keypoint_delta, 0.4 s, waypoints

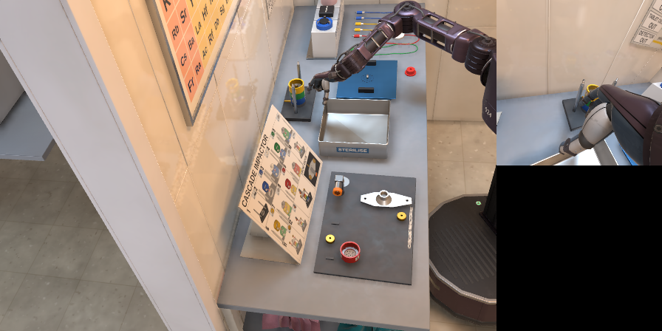R 50 1248 1449, -36 90 -26, -59 -1 81, 48, tips 12 -2 104, 13 80 105, 6 37 62, -8 34 55, -18 33 50. Base. Camera 2142, -11 73 67, 99 15 0

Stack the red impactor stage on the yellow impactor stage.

R533518363528492477494493458t500500500i500500500m500500499r500500500l500500500 B500500500
